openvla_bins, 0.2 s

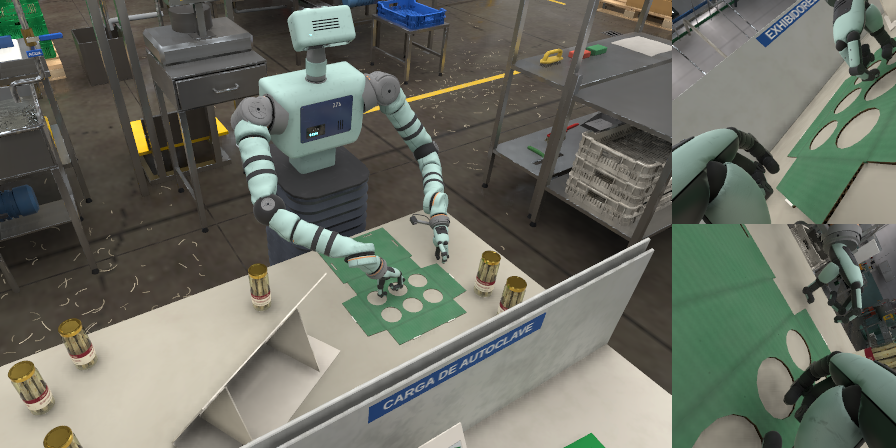R 165 208 1500, 10 88 46, 87 -30 39, 17, tips 14 19 91, 14 60 91, 5 36 63. L 330 120 1587, 4 99 14, -7 -13 99, 31, tips 13 -9 91, 13 -70 92, 5 -36 62. Base. Camera 1088, 0 -79 -61

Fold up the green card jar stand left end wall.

126 129 130 128 128 128 40 128 131 127 128 125 127 128 128 126 128 128 128 128 128 128 100 128 128 128 128 128 128 128 128 128 128 128 128
